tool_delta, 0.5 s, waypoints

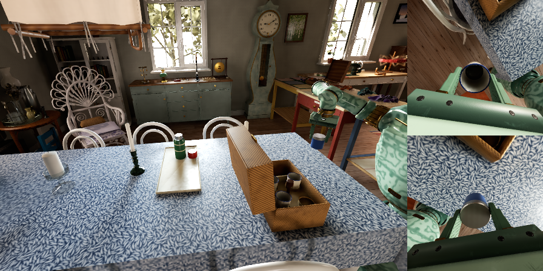R 554 447 844, 0 100 1, -77 -1 63, 56. L 599 428 372, -17 98 13, 63 1 77, 57. Base. Camera 683, -1 44 90, 100 3 0

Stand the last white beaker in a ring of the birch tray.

R500500500500500500492 L676531558500500499494 B500500500
